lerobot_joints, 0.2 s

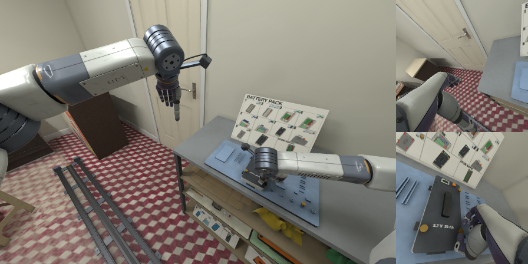R joints 81 74 -99 129 49 -102 130, 410 -393 43, -1 0 -100, 27 -96 -1, 9, tips 16 29 107, 18 61 107, 7 45 63, -10 43 56, -22 42 51. L joints 111 11 -83 82 -106 91 -110, 589 -39 341, 0 0 -100, -100 0 0, 96, tips 15 12 123, 21 -106 124, 4 -106 125, -13 -107 122, -28 -104 102. Torso joints 682. Base. Camera 135 -20 560, 79 -18 -58, -23 -97 0
{"right_j1.pos": 81.0, "right_j2.pos": 74.0, "right_j3.pos": -99.4, "right_j4.pos": 128.8, "right_j5.pos": 49.4, "right_j6.pos": -102.3, "right_j7.pos": 130.4, "right_grip.pos": 9, "right_thumb_x.pos": 16.4, "right_thumb_y.pos": 29.2, "right_thumb_z.pos": 106.9, "right_index_x.pos": 18.4, "right_index_y.pos": 61.4, "right_index_z.pos": 107.2, "right_middle_x.pos": 6.5, "right_middle_y.pos": 45.0, "right_middle_z.pos": 62.5, "right_ring_x.pos": -10.2, "right_ring_y.pos": 43.3, "right_ring_z.pos": 55.7, "right_little_x.pos": -21.9, "right_little_y.pos": 41.6, "right_little_z.pos": 51.0, "left_j1.pos": 111.3, "left_j2.pos": 10.9, "left_j3.pos": -83.3, "left_j4.pos": 81.9, "left_j5.pos": -105.8, "left_j6.pos": 91.4, "left_j7.pos": -110.1, "left_grip.pos": 100, "left_thumb_x.pos": 15.0, "left_thumb_y.pos": 12.0, "left_thumb_z.pos": 123.1, "left_index_x.pos": 21.1, "left_index_y.pos": -105.7, "left_index_z.pos": 124.2, "left_middle_x.pos": 4.0, "left_middle_y.pos": -106.2, "left_middle_z.pos": 125.3, "left_ring_x.pos": -12.6, "left_ring_y.pos": -106.9, "left_ring_z.pos": 121.5, "left_little_x.pos": -28.2, "left_little_y.pos": -104.4, "left_little_z.pos": 102.2, "t1.pos": 682.1, "forward.pos": 0.0, "left.pos": 0.0, "turn_left.pos": 0.0}

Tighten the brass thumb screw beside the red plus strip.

{"right_j1.pos": 80.1, "right_j2.pos": 85.0, "right_j3.pos": -100.4, "right_j4.pos": 134.4, "right_j5.pos": 38.4, "right_j6.pos": -82.0, "right_j7.pos": 101.9, "right_grip.pos": 9, "right_thumb_x.pos": 16.4, "right_thumb_y.pos": 29.3, "right_thumb_z.pos": 106.7, "right_index_x.pos": 17.4, "right_index_y.pos": 62.4, "right_index_z.pos": 107.2, "right_middle_x.pos": 6.5, "right_middle_y.pos": 44.0, "right_middle_z.pos": 65.5, "right_ring_x.pos": -10.2, "right_ring_y.pos": 42.3, "right_ring_z.pos": 57.7, "right_little_x.pos": -21.9, "right_little_y.pos": 40.6, "right_little_z.pos": 52.0, "left_j1.pos": 111.3, "left_j2.pos": 10.8, "left_j3.pos": -83.3, "left_j4.pos": 81.9, "left_j5.pos": -105.8, "left_j6.pos": 91.4, "left_j7.pos": -110.0, "left_grip.pos": 100, "left_thumb_x.pos": 15.0, "left_thumb_y.pos": 12.0, "left_thumb_z.pos": 123.1, "left_index_x.pos": 21.1, "left_index_y.pos": -105.7, "left_index_z.pos": 124.2, "left_middle_x.pos": 4.0, "left_middle_y.pos": -106.2, "left_middle_z.pos": 125.3, "left_ring_x.pos": -12.6, "left_ring_y.pos": -106.9, "left_ring_z.pos": 121.5, "left_little_x.pos": -28.2, "left_little_y.pos": -104.4, "left_little_z.pos": 102.2, "t1.pos": 682.1, "forward.pos": 0.0, "left.pos": 0.1, "turn_left.pos": 0.0}
